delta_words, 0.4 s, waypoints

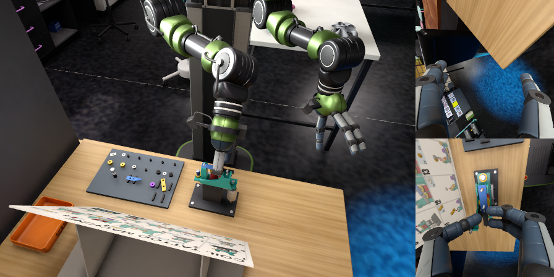R 36 522 411, -3 100 -6, 23 7 97, 8, tips 0 -13 130, 12 11 130, -12 12 130. L 343 525 480, 20 72 -66, -21 69 69, 126, tips 0 75 145, 12 -74 147, -12 -74 147. Base. Camera 1533, 1 72 69, 100 -1 0

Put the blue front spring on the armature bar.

R left 3 up 8 away 1 tipaway 0 open 1t500500500i500501500m500501500 L right 0i500500500m500500500 B500500500
